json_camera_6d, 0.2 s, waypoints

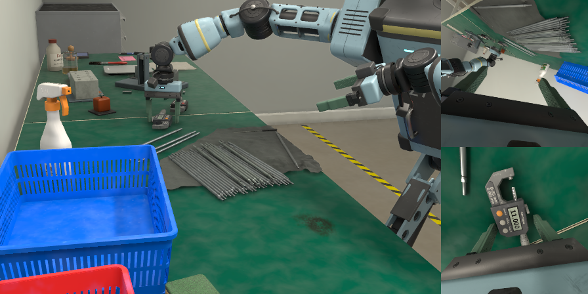R -184 -91 1674, -3 95 32, -100 -5 4, 78. L 253 -118 1179, -77 17 62, -48 49 -73, 110. Camera 485, 2 -94 -33
{"right": {"position": [-0.184, -0.091, 1.674], "rotation": [-0.059, 0.315, -0.947, -0.998, -0.051, 0.045], "gripper": 0.078}, "left": {"position": [0.253, -0.118, 1.179], "rotation": [0.429, 0.855, 0.292, -0.476, 0.488, -0.731], "gripper": 0.110}}

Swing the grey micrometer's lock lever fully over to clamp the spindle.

{"right": {"position": [-0.183, -0.089, 1.675], "rotation": [-0.060, 0.314, -0.948, -0.998, -0.050, 0.047], "gripper": 0.078}, "left": {"position": [0.253, -0.119, 1.179], "rotation": [0.429, 0.855, 0.291, -0.477, 0.488, -0.732], "gripper": 0.110}}
